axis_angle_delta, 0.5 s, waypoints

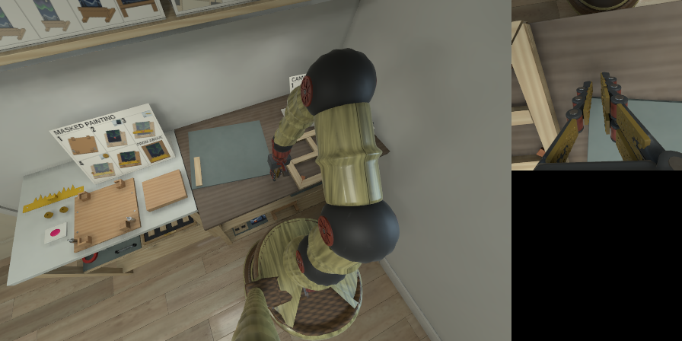R 438 -20 46, -1 0 -100, -10 100 1, 13. Base. Camera 39 177 912, 46 -11 -88, -22 -98 0

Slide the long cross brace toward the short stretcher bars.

position: 1.8 -0.1 -2.2; rotation: -0.59 0.81 -0.01 0.1
base: 0.0 0.0 0.0
